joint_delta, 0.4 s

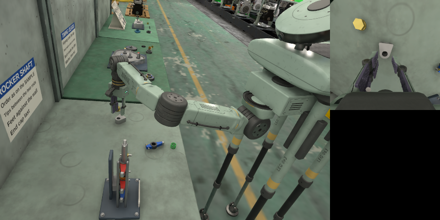R joints -3 102 90 78 -102 -93 60, 702 -357 77, 0 0 -100, -70 71 1, 36. Torso joints 606. Base. Camera 833 528 689, -33 -77 -55, -94 31 13

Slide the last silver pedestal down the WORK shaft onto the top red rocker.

R499490503505509507497500
